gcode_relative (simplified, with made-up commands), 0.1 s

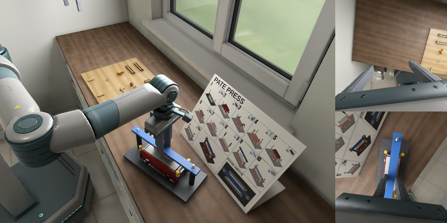R 330 -757 121, 0 0 -100, -100 -2 0, 28. L 676 257 292, 0 0 -100, 0 -100 0, 128. Base. Camera -72 -1119 795, 56 48 -68, 65 -76 0

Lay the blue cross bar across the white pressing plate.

T1 G91 G1 X0.0 Y0.0 Z0.0 A0.0 B0.0 C0.0 S1.5
